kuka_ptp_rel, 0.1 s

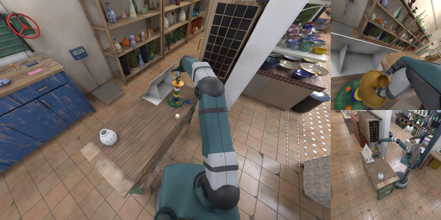R joints -12 50 58 35 0, 789 168 292, 0 0 -100, 98 20 0, 24, tips 17 20 125, 14 73 126, 6 44 70. Torso joints 681. Base. Head 7 52. Camera 15 182 847, 61 7 -79, 12 -99 0

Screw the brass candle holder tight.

PTP_REL {A1 0.03, A2 0.15, A3 -0.12, A4 -0.02, A5 -0.01}
GRIP(29.5)
SET_thumb({thumb_x -0.1, thumb_y -1.3, thumb_z 0.0})
